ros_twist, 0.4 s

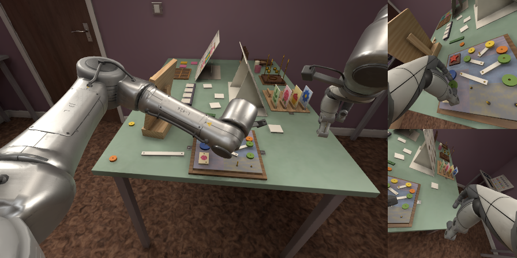R 604 -118 242, 0 0 -100, 98 -18 0, 24, tips 15 23 122, 17 79 124, 6 47 80, -11 43 71. L 610 144 68, -1 0 -100, -71 -71 1, 11, tips 17 -33 122, 18 -72 123, 7 -48 70, -11 -46 62. Base. Head 23 37. Camera 136 33 525, 73 31 -61, 39 -92 0

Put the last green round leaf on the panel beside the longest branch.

right_twist: {linear: {x: 0.000, y: -0.001, z: 0.000}, angular: {x: 0.00, y: 0.00, z: 0.00}}
right_gripper: {position: 0.024}
right_thumb: {thumb_x: 0.000, thumb_y: 0.000, thumb_z: 0.000}
right_index: {index_x: 0.000, index_y: 0.000, index_z: 0.000}
right_middle: {middle_x: 0.000, middle_y: 0.000, middle_z: 0.000}
right_ring: {ring_x: 0.000, ring_y: 0.000, ring_z: 0.000}
left_twist: {linear: {x: 0.030, y: -0.073, z: -0.034}, angular: {x: 0.00, y: -0.01, z: 0.08}}
left_gripper: {position: 0.000}
left_thumb: {thumb_x: 0.000, thumb_y: 0.000, thumb_z: 0.000}
left_index: {index_x: 0.000, index_y: 0.000, index_z: 0.000}
left_middle: {middle_x: 0.000, middle_y: 0.000, middle_z: 0.000}
left_ring: {ring_x: 0.000, ring_y: 0.000, ring_z: 0.000}
cmd_vel: {linear: {x: 0.000, y: 0.000}, angular: {z: 0.000}}
head: {pan: 0.00, tilt: 0.00}
